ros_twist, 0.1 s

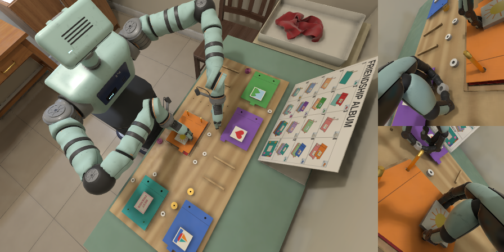R 507 -15 817, 0 -1 -100, 100 1 0, 54, tips 12 8 104, 18 75 106, 4 74 105. L 605 105 812, 0 0 -100, -62 78 0, 6, tips 15 -26 90, 15 -51 91, 5 -37 58. Base. Camera 739 -164 1551, -29 24 -93, 84 53 -13

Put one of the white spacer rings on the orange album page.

right_twist: {linear: {x: 0.023, y: -0.007, z: 0.052}, angular: {x: 0.00, y: 0.00, z: 0.00}}
right_gripper: {position: 0.057}
right_thumb: {thumb_x: 0.001, thumb_y: -0.017, thumb_z: 0.001}
right_index: {index_x: 0.000, index_y: 0.018, index_z: 0.000}
right_middle: {middle_x: 0.000, middle_y: 0.015, middle_z: 0.000}
left_twist: {linear: {x: -0.180, y: -0.031, z: 0.131}, angular: {x: 0.00, y: 0.00, z: 0.00}}
left_gripper: {position: 0.000}
left_thumb: {thumb_x: -0.005, thumb_y: -0.010, thumb_z: 0.003}
left_index: {index_x: 0.000, index_y: 0.000, index_z: 0.000}
left_middle: {middle_x: 0.000, middle_y: 0.000, middle_z: 0.000}
cmd_vel: {linear: {x: 0.000, y: 0.000}, angular: {z: 0.00}}
